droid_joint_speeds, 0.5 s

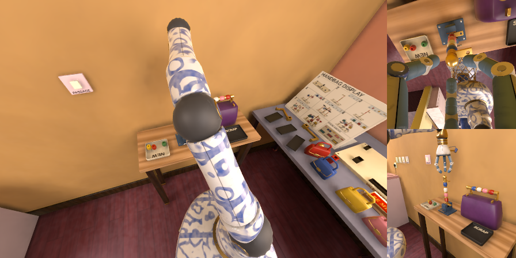R joints -50 34 -52 61 27 95 123, 535 191 290, 1 1 -100, -46 -89 -1, 40, tips 0 -29 146, 24 14 147, -24 14 147. Torso joints 453. Camera 18 150 675, 66 -1 -76, -1 -100 0

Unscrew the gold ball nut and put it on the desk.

[-0.15, 0.01, -0.12, 0.29, 0.05, -0.21, 0.57, 0.93, 0.000, 0.012, -0.002, -0.013, -0.009, -0.001, 0.013, -0.009, -0.002, 0.000]
